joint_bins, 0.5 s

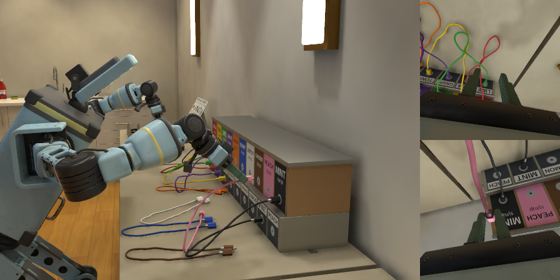R joints 125 74 -76 103 -110 65 -147, 622 -441 234, 72 -1 -69, 1 100 1, 19. L joints 150 82 -94 105 94 -96 24, 477 484 229, 26 0 -96, -1 100 -1, 38. Torso joints 311. Base. Camera 308 -1543 557, 19 96 -19, 98 -20 -1

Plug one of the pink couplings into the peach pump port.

95 140 110 113 122 73 112 0 129 128 128 128 128 127 128 88 127 128 128 128
